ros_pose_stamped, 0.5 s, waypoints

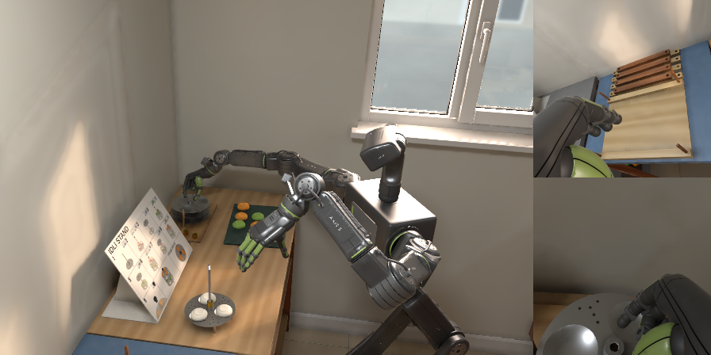R 507 -728 106, 32 28 -91, 65 -76 0, 20, tips 15 22 124, 15 72 126, 7 44 74, -10 41 66, -21 39 59. L 502 202 423, 0 0 -100, -100 0 0, 96, tips 15 12 123, 21 -106 124, 4 -106 125, -13 -107 122, -28 -104 102. Base. Camera 869 1217 1194, -30 -84 -45, -94 33 3
right_pose: {position: {x: 0.5069, y: -0.7278, z: 0.1063}, orientation: {x: -0.915, y: -0.341, z: -0.202, w: 0.076}}
right_gripper: {position: 0.0204}
right_thumb: {thumb_x: 0.0152, thumb_y: 0.0222, thumb_z: 0.1243}
right_index: {index_x: 0.0149, index_y: 0.0716, index_z: 0.1258}
right_middle: {middle_x: 0.0067, middle_y: 0.0438, middle_z: 0.0739}
right_ring: {ring_x: -0.0099, ring_y: 0.0406, ring_z: 0.0656}
right_little: {little_x: -0.0212, little_y: 0.0392, little_z: 0.0593}
left_pose: {position: {x: 0.5017, y: 0.2019, z: 0.4227}, orientation: {x: 0.708, y: -0.707, z: -0.001, w: 0.001}}
left_gripper: {position: 0.0960}
left_thumb: {thumb_x: 0.0151, thumb_y: 0.0120, thumb_z: 0.1231}
left_index: {index_x: 0.0211, index_y: -0.1057, index_z: 0.1242}
left_middle: {middle_x: 0.0040, middle_y: -0.1062, middle_z: 0.1253}
left_ring: {ring_x: -0.0125, ring_y: -0.1069, ring_z: 0.1215}
left_little: {little_x: -0.0281, little_y: -0.1044, little_z: 0.1022}
base: {forward: 0.0000, left: 0.0000, turn_left: 0.000}

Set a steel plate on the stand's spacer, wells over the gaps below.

right_pose: {position: {x: 0.5068, y: -0.7272, z: 0.0908}, orientation: {x: -0.915, y: -0.341, z: -0.202, w: 0.076}}
right_gripper: {position: 0.0074}
right_thumb: {thumb_x: 0.0144, thumb_y: 0.0302, thumb_z: 0.1243}
right_index: {index_x: 0.0153, index_y: 0.0599, index_z: 0.1258}
right_middle: {middle_x: 0.0057, middle_y: 0.0438, middle_z: 0.0739}
right_ring: {ring_x: -0.0099, ring_y: 0.0405, ring_z: 0.0652}
right_little: {little_x: -0.0210, little_y: 0.0393, little_z: 0.0593}
left_pose: {position: {x: 0.5020, y: 0.2017, z: 0.4226}, orientation: {x: 0.708, y: -0.707, z: -0.001, w: 0.001}}
base: {forward: 0.0000, left: -0.0001, turn_left: 0.001}
